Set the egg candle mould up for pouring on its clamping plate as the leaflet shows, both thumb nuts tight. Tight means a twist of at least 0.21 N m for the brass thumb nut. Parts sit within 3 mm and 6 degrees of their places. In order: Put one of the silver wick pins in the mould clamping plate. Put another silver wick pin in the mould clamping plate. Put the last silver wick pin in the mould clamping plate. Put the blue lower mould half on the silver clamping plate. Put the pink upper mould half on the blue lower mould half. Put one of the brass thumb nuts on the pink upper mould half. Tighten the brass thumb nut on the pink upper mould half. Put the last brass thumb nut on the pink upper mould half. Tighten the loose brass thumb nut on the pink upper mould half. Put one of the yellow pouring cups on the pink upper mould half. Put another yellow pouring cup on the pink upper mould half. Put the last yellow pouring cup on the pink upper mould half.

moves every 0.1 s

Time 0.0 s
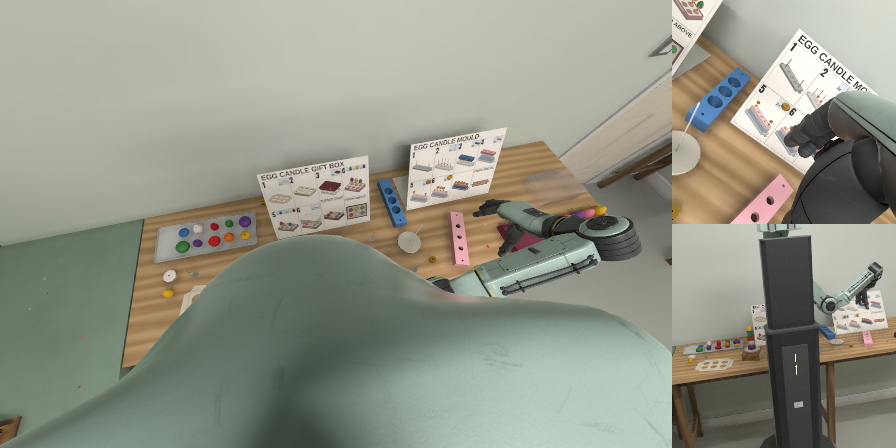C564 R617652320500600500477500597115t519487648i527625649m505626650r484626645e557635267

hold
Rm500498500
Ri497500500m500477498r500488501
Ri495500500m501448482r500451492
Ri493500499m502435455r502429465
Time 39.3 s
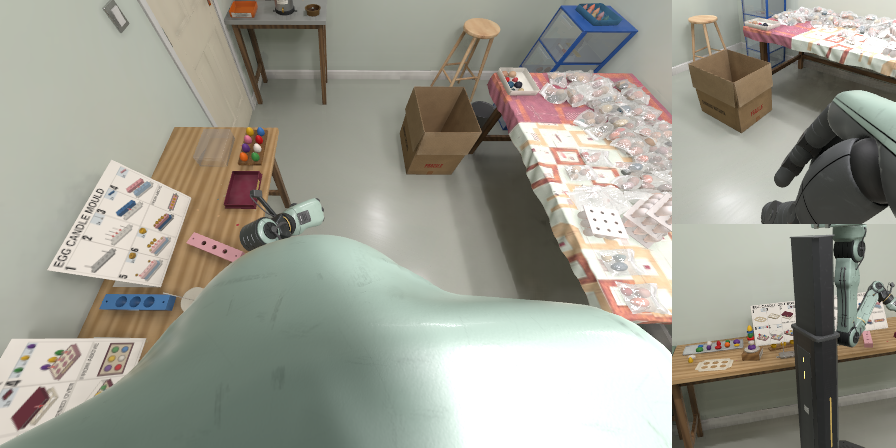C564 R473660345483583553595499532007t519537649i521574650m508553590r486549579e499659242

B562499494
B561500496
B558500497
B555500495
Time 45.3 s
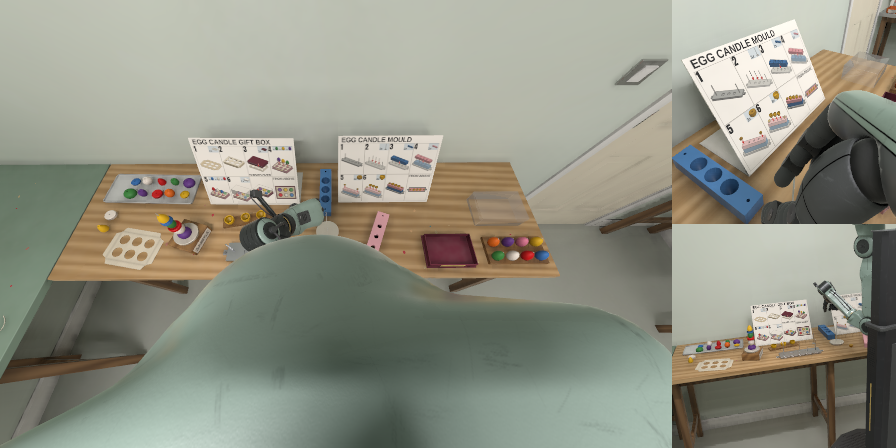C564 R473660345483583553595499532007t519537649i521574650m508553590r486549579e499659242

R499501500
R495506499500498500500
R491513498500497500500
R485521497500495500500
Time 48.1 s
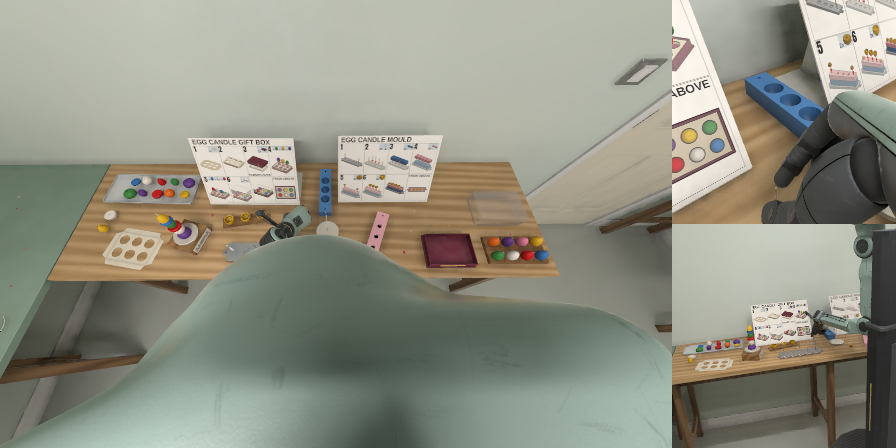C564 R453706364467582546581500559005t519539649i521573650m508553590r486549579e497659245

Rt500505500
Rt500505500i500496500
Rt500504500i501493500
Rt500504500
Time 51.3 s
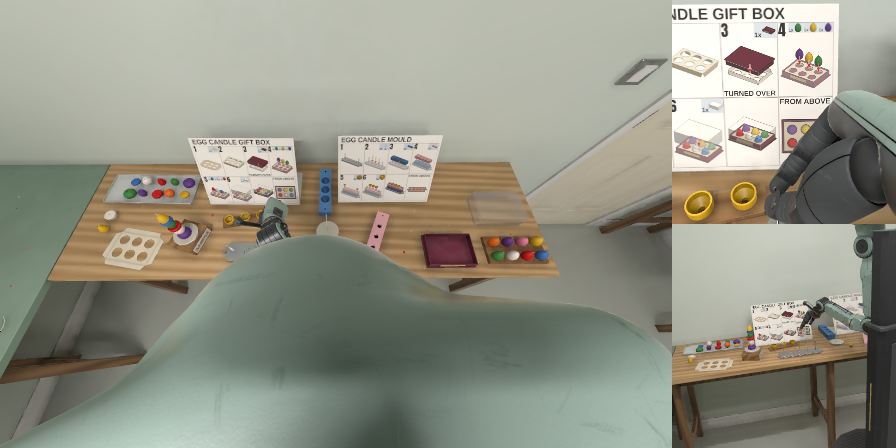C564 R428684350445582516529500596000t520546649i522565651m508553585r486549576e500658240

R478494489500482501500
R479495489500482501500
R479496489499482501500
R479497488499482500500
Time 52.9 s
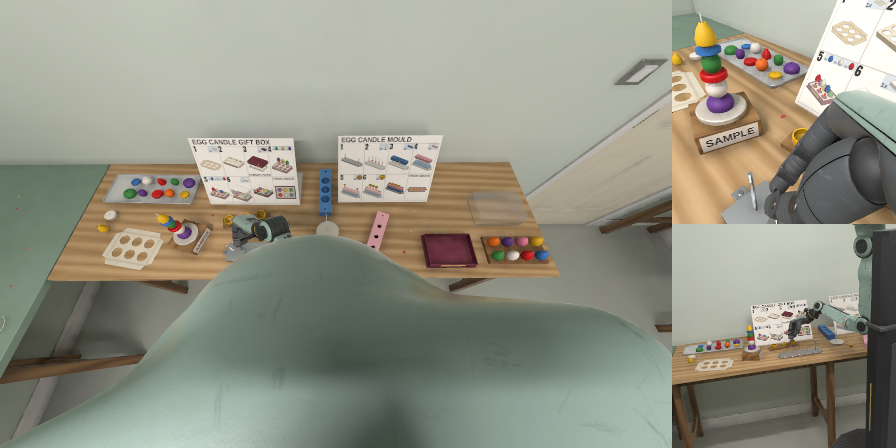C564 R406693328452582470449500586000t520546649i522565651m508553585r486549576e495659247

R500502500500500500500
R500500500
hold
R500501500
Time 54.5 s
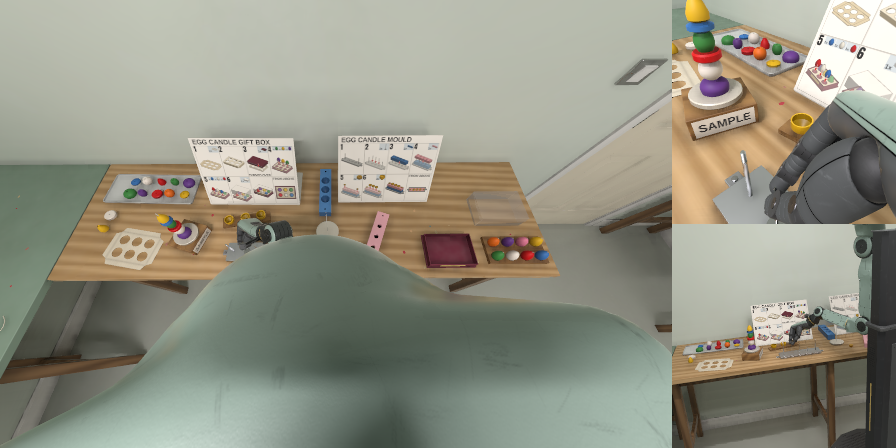C564 R406702329452582471448500586000t520546649i522565651m508553585r486549576e495659247

R500503500
R500503500
R500502500
R500502500
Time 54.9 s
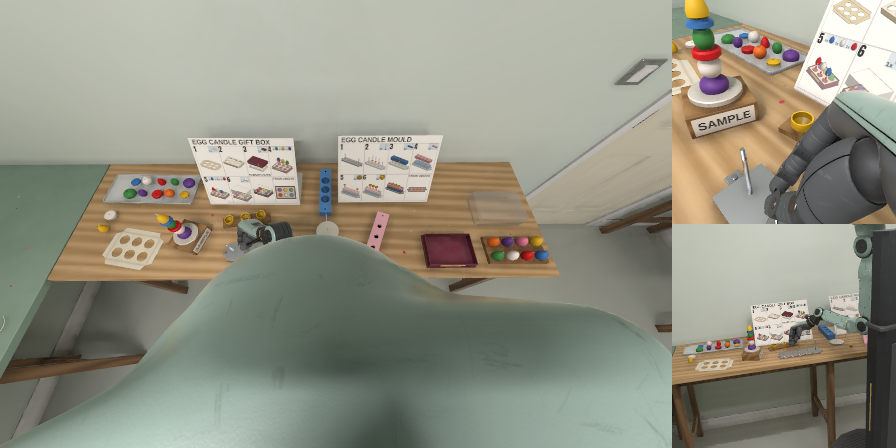C564 R406703329452582471448500586000t520546649i522565651m508553585r486549576e495659247

R500503500t501502499i500498499r500500499
Rt500501500i500499500r500500499
Rt500499500i500501500r500500501
Rr500500501
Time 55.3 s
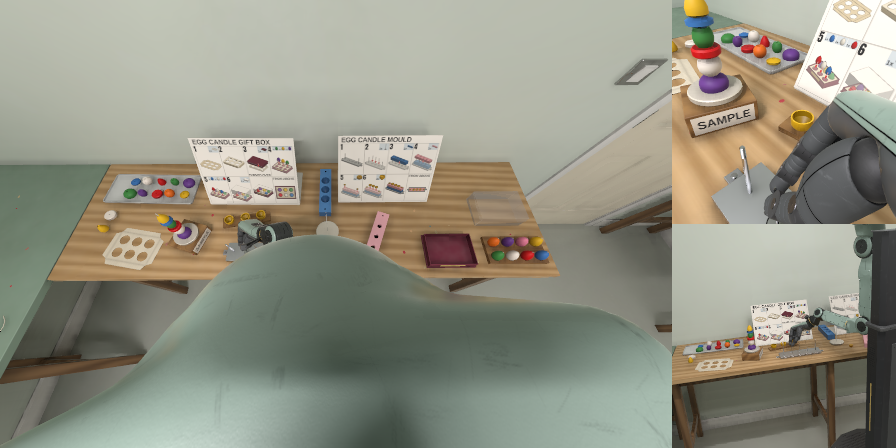C564 R406704329452582471448500586000t520545649i522565651m508553585r486549576e495659247

Rt500499500i500501500
R500495500t500499500i500502500
R501490501t500497500i500503500
R504484503t500493500i499508500m500500501r500500501
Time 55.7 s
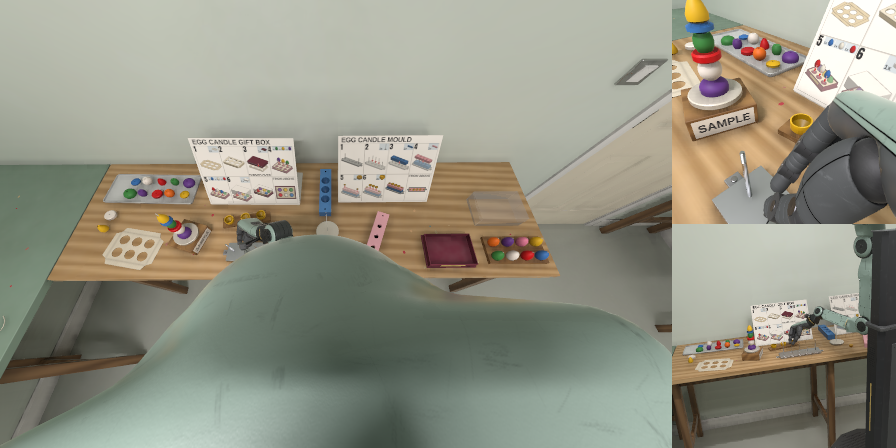C564 R407701329452582471449500586000t519543649i522568651m508553585r486549576e495659247

R508480505t500493500i499508500m500500503r500500502
R513482508r500500503
R516487510t500498500
R515492509m500500502
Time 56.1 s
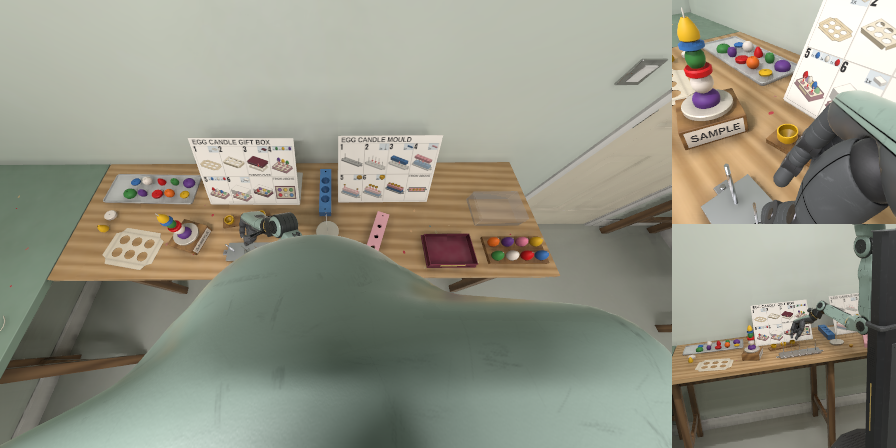C564 R412694333451582471449500586007t519537649i521575651m508553588r486549579e495659248

R511497507
R506499504
hold
hold
hold
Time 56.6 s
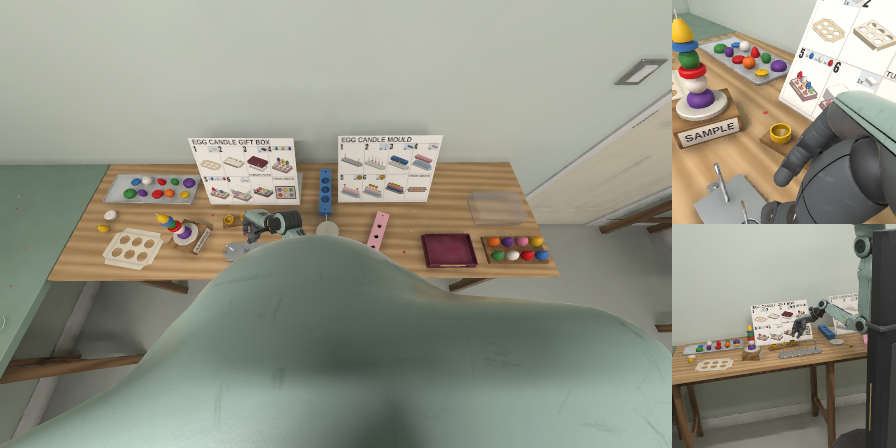C564 R415693334452582471448500586008t519537649i521575651m508552590r486549579e495659248

Rt500499500i499502500
Rt500489502i500515502m499501512r500498506
Rt500471503i499530502m498511537r499502531
Rt500461501i503537500m497545555r498526558
Rt500462497i504533497m498569546r497569558
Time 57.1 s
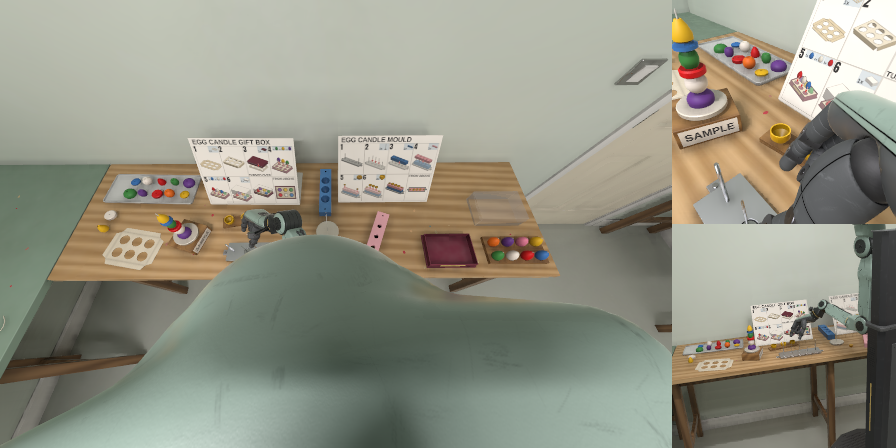C564 R415693334452582471448500586052t519512652i521603653m506563627r486550611e495659248

Rt500475495i506522496m499561523r499569535
R500500500t500487497i504512497r500548509
Rm500512500r500522498
Rm500504500
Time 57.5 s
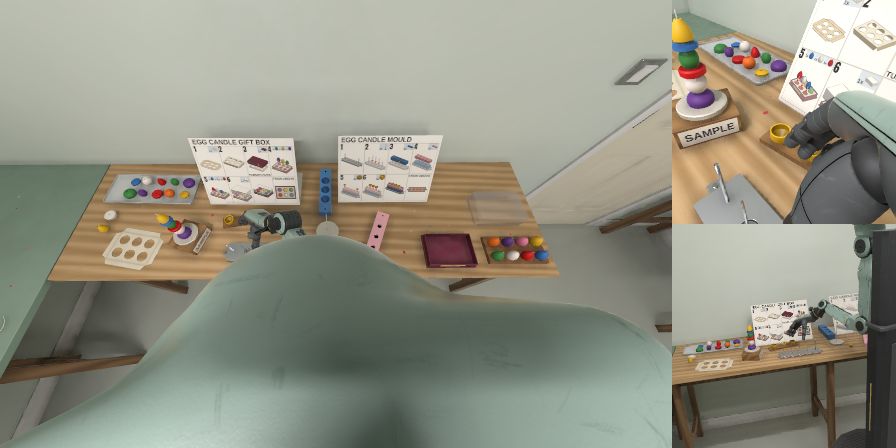C564 R415693334452582471448500586115t519487647i527625649m505624650r484620646e495659248

hold
R501498501500501500500t500503501i500493501m500496499r500496500
R503494503500503500500t500507501i500489501m500492499r500491500
R507491506500506500500t500510501i500487501m500490500r500488500
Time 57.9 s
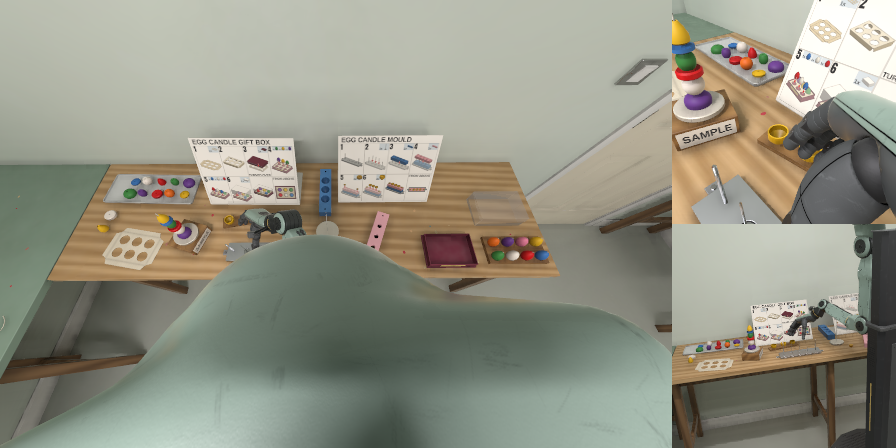C564 R415692335451582472450500587111t519490648i527618650m505622650r484621645e495659248

R510492509500509499500t500511500i500489500m500489500r500489500
R513495512501512499500t500510500i500490500m500489500r500489500
R515496514501515499500t500510500i500489500m500489500r500489500
R517496515500517499500t500511500i501495500m500489500r500489500
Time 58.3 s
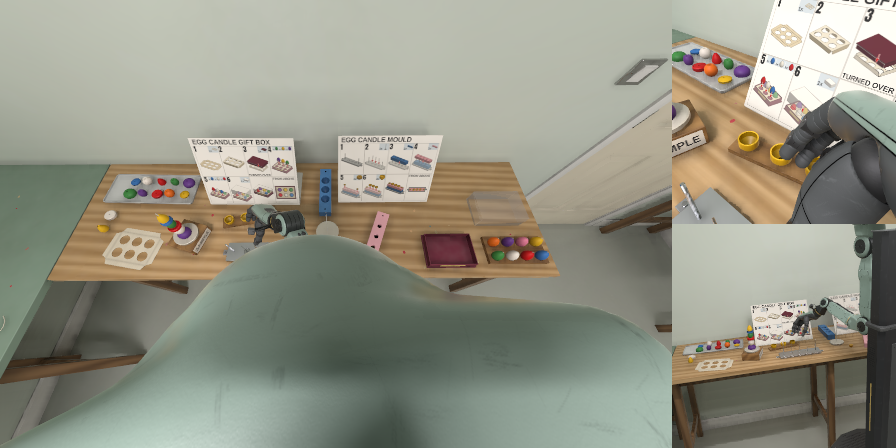C564 R421689340448583481467500594084t519503649i527605650m505608650r484606645e496659245

R518496516500518499500t500511500i501495500m500495500r500495500
R518498517501518498500t500504500i500496500m500495500r500496500
R517499517501518498500t500504500m500496500
R517499516500518498500t500501500i500499500m500498500
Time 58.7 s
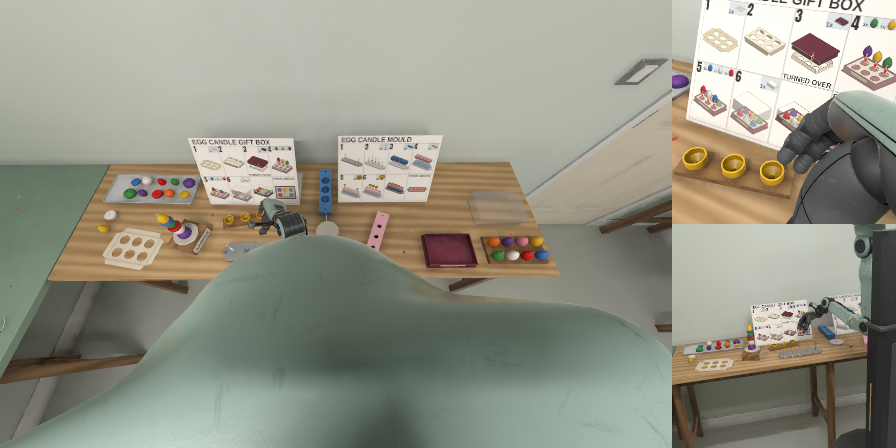C564 R429688348446584496494500600069t519512649i527599650m505601650r484600645e497659242

R517498516500518498500t500502500i500499500
R517498517500517498500m500499500
R518499517500517498500t500502500i500498500
R518500516500518497500t500501500i500499500
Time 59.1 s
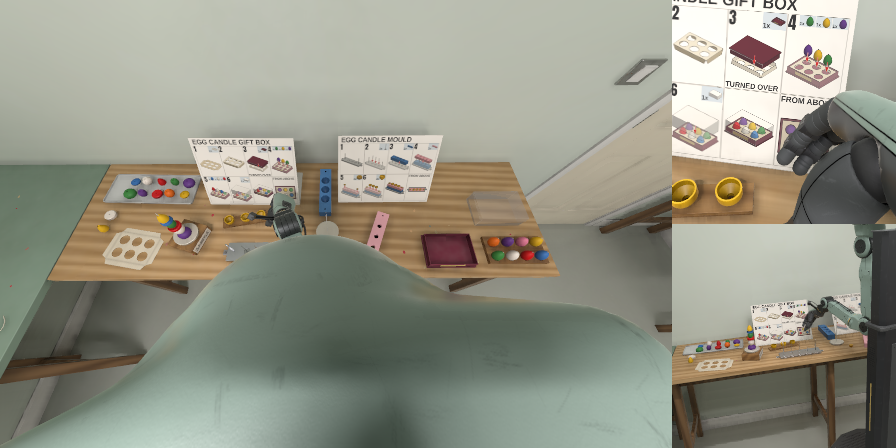C564 R437688356449585510521501598066t519514649i527598650m505599650r484599645e497659243

R517500516500518497500i500501500m500499500
R517500516499518497500i500501500
R517501516499518497500
R517501516499518496500
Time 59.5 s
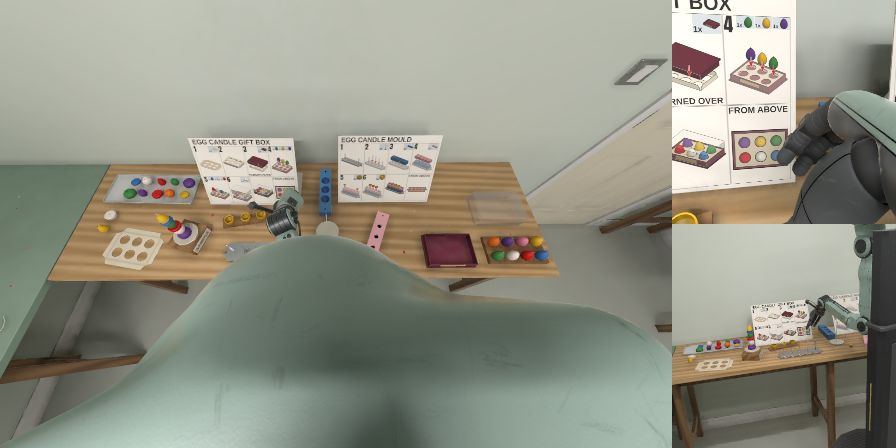C564 R445688364456587523547501588065t519514649i527598650m505598650r484599645e496659247

R517501515498518496500
R517500516498518497500
R518501516497518497500
R518501515497517497500
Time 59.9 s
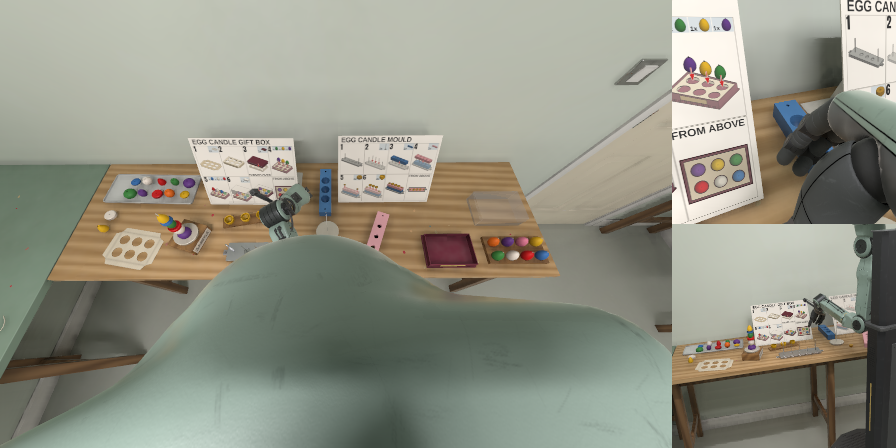C564 R453688371468590530569501572065t519514649i527598650m505598650r484599645e492658255

R518502514497517496500
R519502513497518496500
R520502513496518497500
R521503512496518498500
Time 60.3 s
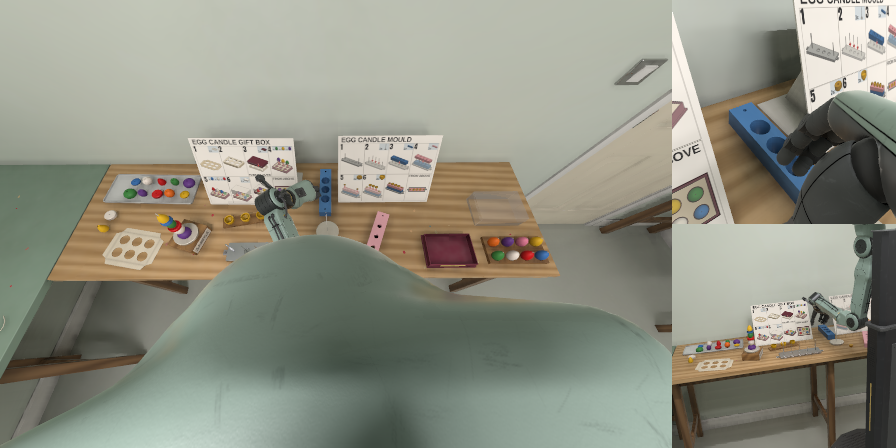C564 R462689377480592533586501551065t519514649i527598650m505598650r484599645e487657265

R521504511496517498500
R522506509496517498500
R524507507496518498500
R525510504497517498500
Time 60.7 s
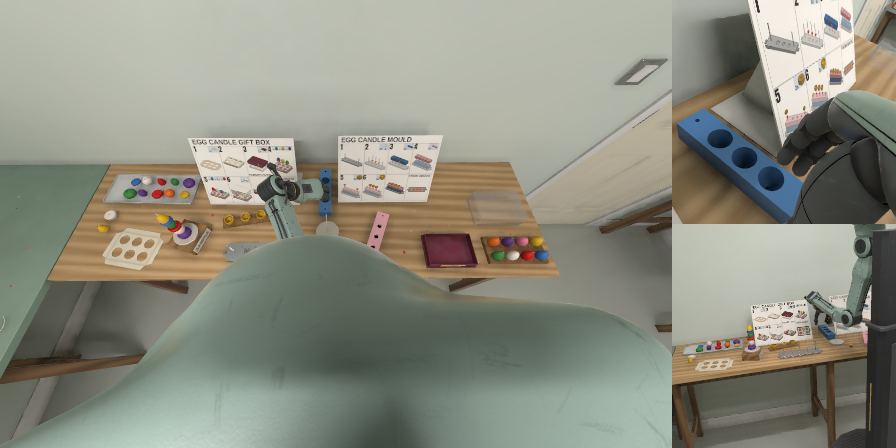C564 R473692381491595531597501526065t519514649i527598650m505598650r484599645e484654274

R525512501497516499500
R523516498498514499500
R519519496499511499500
R513519496499507500500
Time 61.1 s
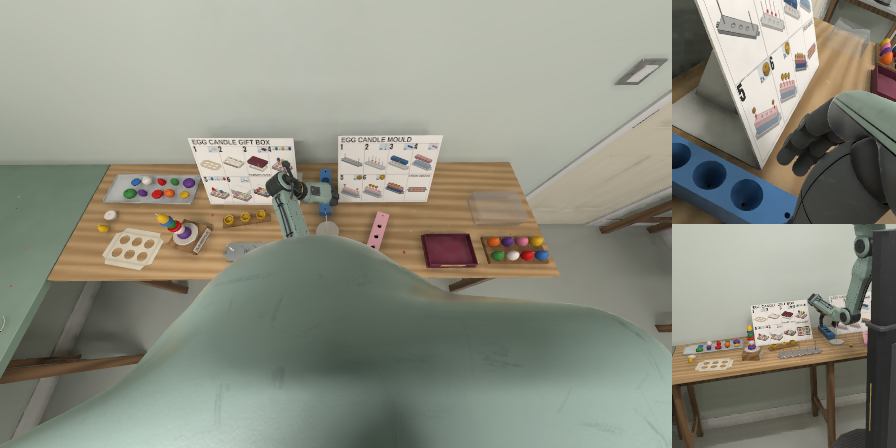C564 R483699381499596530600500505065t519514649i527598650m505598650r484599645e484653278

R506517498500503500500
R502511499
R501505499
hold
